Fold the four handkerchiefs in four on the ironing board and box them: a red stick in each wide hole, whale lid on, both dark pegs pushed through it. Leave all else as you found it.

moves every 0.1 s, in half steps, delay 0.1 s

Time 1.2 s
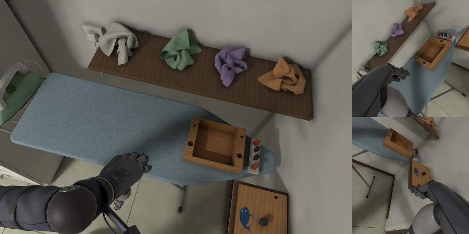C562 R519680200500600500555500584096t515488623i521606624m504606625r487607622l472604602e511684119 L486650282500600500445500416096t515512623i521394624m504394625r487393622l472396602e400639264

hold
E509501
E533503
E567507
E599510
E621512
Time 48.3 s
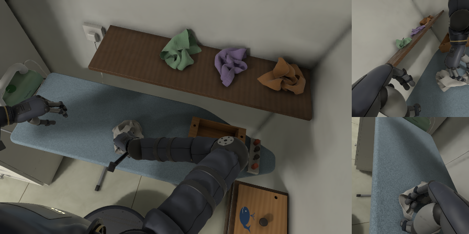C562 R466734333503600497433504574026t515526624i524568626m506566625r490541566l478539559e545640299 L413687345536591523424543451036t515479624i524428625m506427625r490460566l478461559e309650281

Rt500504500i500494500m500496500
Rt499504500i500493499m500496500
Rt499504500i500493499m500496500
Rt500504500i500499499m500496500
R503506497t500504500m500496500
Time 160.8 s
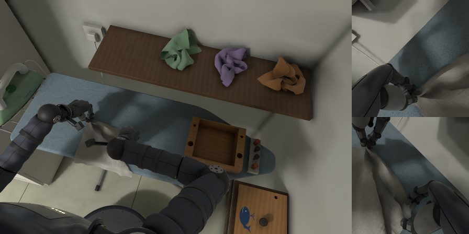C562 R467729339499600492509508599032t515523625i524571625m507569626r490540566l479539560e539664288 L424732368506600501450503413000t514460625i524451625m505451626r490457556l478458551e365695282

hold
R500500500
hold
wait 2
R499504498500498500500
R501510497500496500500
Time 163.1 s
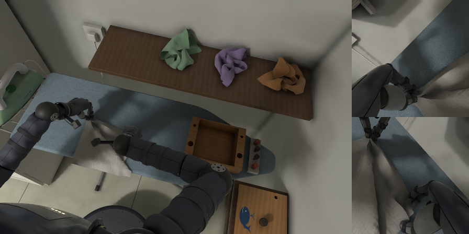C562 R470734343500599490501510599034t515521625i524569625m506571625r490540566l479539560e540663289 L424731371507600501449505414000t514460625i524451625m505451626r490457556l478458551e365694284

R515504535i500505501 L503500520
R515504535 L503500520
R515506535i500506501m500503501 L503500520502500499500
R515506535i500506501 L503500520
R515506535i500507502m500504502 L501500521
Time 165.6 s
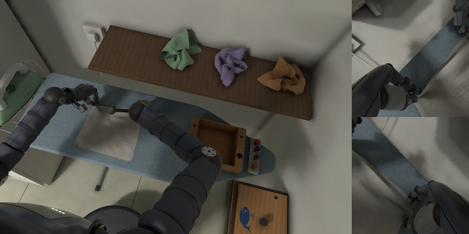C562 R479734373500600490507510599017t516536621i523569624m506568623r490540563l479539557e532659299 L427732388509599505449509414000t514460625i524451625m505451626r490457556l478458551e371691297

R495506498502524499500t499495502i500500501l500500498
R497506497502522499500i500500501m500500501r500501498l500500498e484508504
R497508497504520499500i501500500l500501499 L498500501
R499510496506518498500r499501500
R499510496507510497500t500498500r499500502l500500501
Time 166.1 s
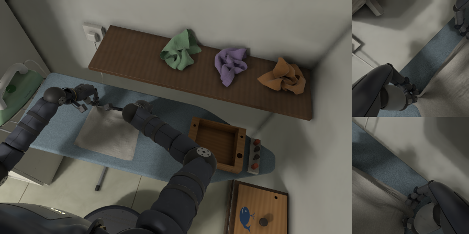C562 R478734373498600494526506596021t515532623i523566625m506568625r491541560l479540554e529661299 L427732388509599505449509414000t514460625i524451625m505451626r490457556l478458551e371691297

R499508496507504497500t500498501l500499502 L500500500
Ri500502501r500500503l500499502
Rl500500502
Rr500500502
hold
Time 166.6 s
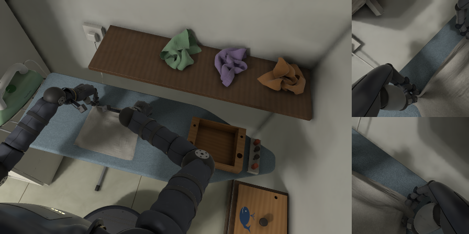C562 R478734373500600499529501596021t515531624i524566625m506568625r490541564l479540558e529662298 L427731388509599505449509414000t514460625i524451625m505451626r490457556l478458551e371691297

Rr500500501l501500501
hold
Rr500500501
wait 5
Rt501504499i500498500m500497500
Rt501514496i499494499m500493498r500500498l500500499
Rt503523492i498489497m500488496r500500497l500500498
Rt502523490i498487496m499488495
R500506496t502515494i499490497r500500497l501501498
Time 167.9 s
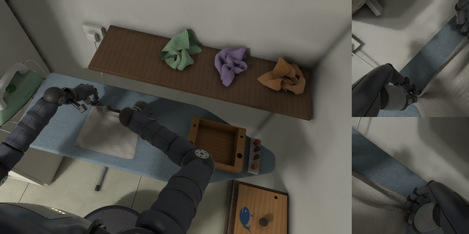C562 R478735373500600499529501596000t517549618i522559623m506557621r490541562l479540556e529662298 L427732388509599505449509414000t514460625i524451625m505451626r490457556l478458551e371691297

Ri499493498m500495499r500500497l501501498
Ri499493498l500501498
R499506498t501508496i499491497m500495499r500501497l500500498
R500500500500500500500t498489506i501501502m500502504r500500506l500498505
Rt498490506m500502504
Ri500500502m501500503
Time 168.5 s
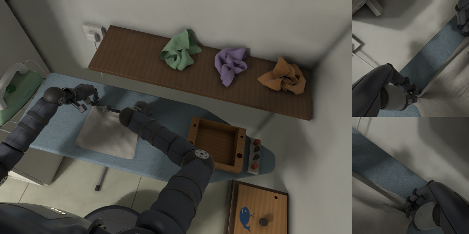C562 R478734373500600499529501596000t516547621i523558624m506555624r490540562l479539556e529662298 L427732388509599505449509414000t514460625i524451625m505451626r490457556l478458551e371691297

Rt499499502i500498501m500497501
Rt500501501i500497500m500496500r500500501
Rt500498501i501501500m500503500
R499494498498496501500t500483500i500511500m500514500
R499484496498492501500t500474500i500523500m500521499
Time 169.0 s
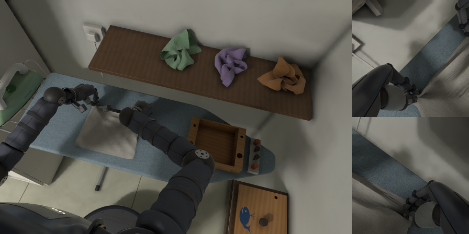C562 R478734373500600499529501596000t515543624i524556625m506555625r490540566l479539559e529662298 L427732388509599505449509414000t514460625i524451625m505451626r490457556l478458551e371691297

R499476498500490500500t500476500i500520500m500519500
R498474494500488500500t500488500i500509500m500510500
R496480489500488500500t500498500m500502501
R493490481500488500500i500498500
R496496484m500499500
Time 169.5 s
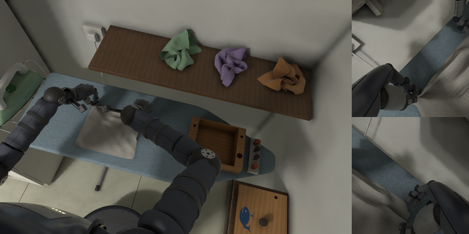C562 R477729371500600498519502598041t515519625i524575625m506575625r490540566l479539559e534660297 L427732388509599505449509414000t514460625i524451625m505451626r490457556l478458551e371691297

Ri500499500
R499500498
hold
hold
R498510501498502501500
R497520503496504500500
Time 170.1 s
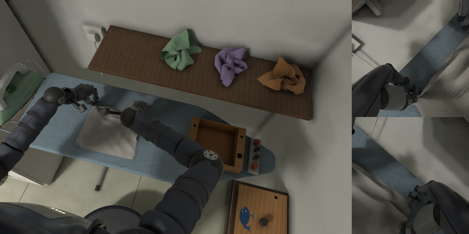C562 R477729370500600498517502598040t515519625i524574625m506574625r490540566l479539559e534660297 L427732388509599505449509414000t514460625i524451625m505451626r490457556l478458551e371691297

R496526506494506500500
R496524506494506502500
R496514501498504501500
R500504500500502500500
hold
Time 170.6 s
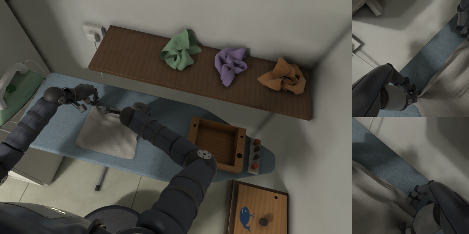C562 R476734370499600495522505598039t515519625i524574625m506574625r490540566l479539559e530662297 L427732388509599505449509414000t514460625i524451625m505451626r490457556l478458551e371691297

hold
R499502492
R496502484e507498497
R497502480
R497502480
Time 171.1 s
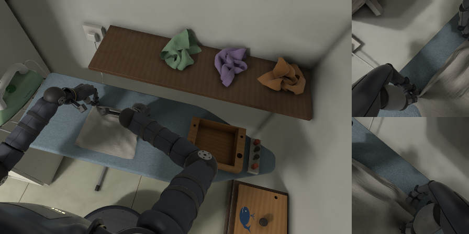C562 R475734369499600495522505597040t515519625i524575625m506574625r490540566l479539559e531662297 L427732388509599505449509414000t514460625i524451625m505451626r490457556l478458551e371691297

R497502486
R498502494500500500500m500500501
hold
R500502500i500499500
Ri500499500
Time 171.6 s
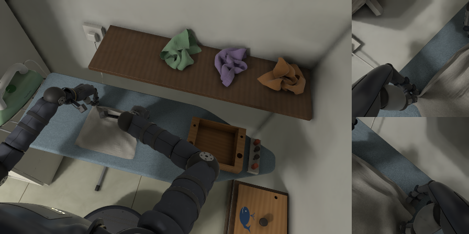C562 R475734366499600495522505597040t515519625i524574625m506574626r490540566l479539559e532662296 L427732388509599505449509414000t514460625i524451625m505451626r490457556l478458551e371691297

hold
R500504500502500499500
R499504498504500499500
R499504498506500500500
R499506498508500499500
Rm501501500
hold
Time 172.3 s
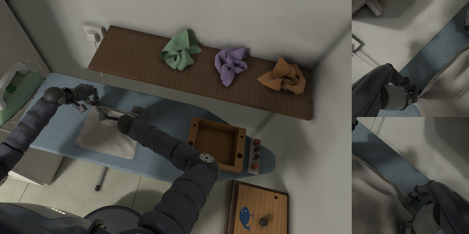C562 R475734366500600501522499598039t515520625i524574625m506574626r490540566l479539559e532663295 L427731388509599505449509414000t514460625i524451625m505451626r490457556l478458551e371691297

hold
R499504498t500505500i500495500m500495500
R500504496
R500504494t500505500i500495500
R500504494t500505500i500495500m500495500
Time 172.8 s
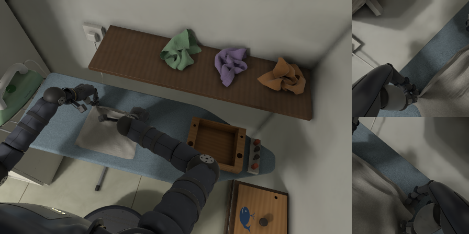C562 R475734365500600500522500598032t515523625i524569625m507570625r490540566l479539559e533664295 L427732388509599505449509414000t514460625i524451625m505451626r490457556l478458551e371691297

R500504494t500505500i500495500m500495500
R500504494t500505500i500495500m500495500
R499504492t500505500i500495500m500495500
R499504492t500505500i500495500m500495500
R500504494t500504500i500494500m500495500
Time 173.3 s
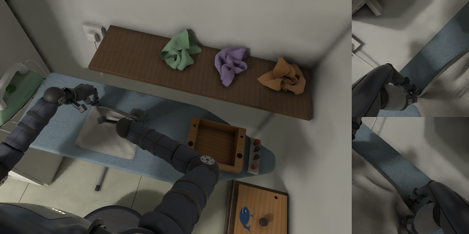C562 R474734363500600500522500598018t515530624i524563626m507564626r490540566l479539559e533664294 L427732388509599505449509414000t514460625i524451625m505451626r490457556l478458551e371691297

R500506494t500504500i500494500m500494500
R499506492t500505500i500493500m500494500
R498506490t500505500i500496500m499494500
R498506490t500505500i499498499m499494500
R498506490t500506500m500494500
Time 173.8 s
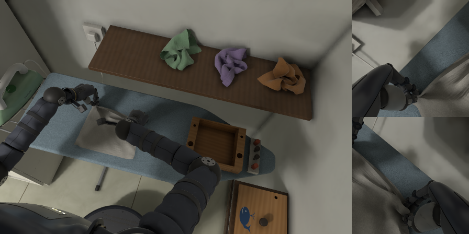C562 R474734362500600501522499598006t515536625i524558626m506556626r490540566l479539559e534664293 L427732388509599505449509414000t514460625i524451625m505451626r490457556l478458551e371691297

Rt500506500m500494499
Rt500506499m500499499
Rt500508499
hold
Rt500506498i500497499m500497499
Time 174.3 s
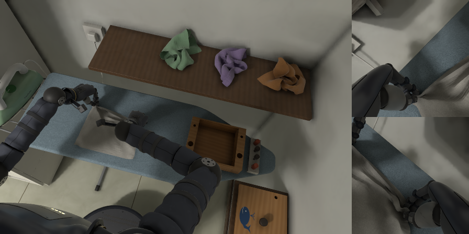C562 R474734361500600500522500598000t515541625i524558626m506555626r490540566l479539559e534665293 L427731388509599505449509414000t514460625i524451625m505451626r490457556l478458551e371691297

Rt501516493i499491497m499491496r500500498l500501498
Rt503525488i498486495m499486493r500500497l501500497
Rt503528486i497486494m499485492
Rr500500497l501501497
Rr500500497l501501497
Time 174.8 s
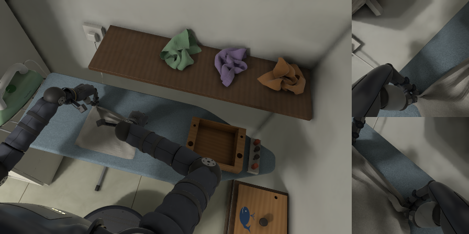C562 R474734361500600501522500598000t516544624i524557625m508551624r490540563l479539556e534665293 L427732388509599505449509414000t514460625i524451625m505451626r490457556l478458551e371691297

hold
Rr500500498l500500498
R501504502t502520490i498490496m498493496
R500504504t500497499i499506500m499510501r500500502l500499502
R501504508t499473501i500522500m499523501r499500504l500499505
R503504509t499465501i500522501m500527502
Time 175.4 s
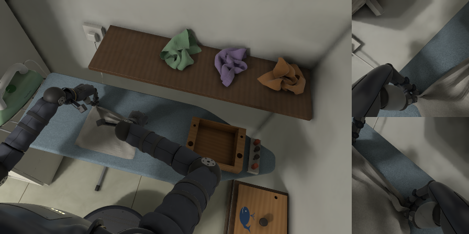C562 R474734362500600500522500598005t516540623i523561625m507559624r490540562l479539556e533665293 L427731388509599505449509414000t514460625i524451625m505451626r490457556l478458551e371691297

R503502509t499466500i500528500m499528500r500500502l500500503
R503504507t500474499i499519499m499522499r500500502l500500502
R503504507t500482498i499515498m499517499r500500502
R503504507m499511499
R501502508t500501500i500498500m500502500
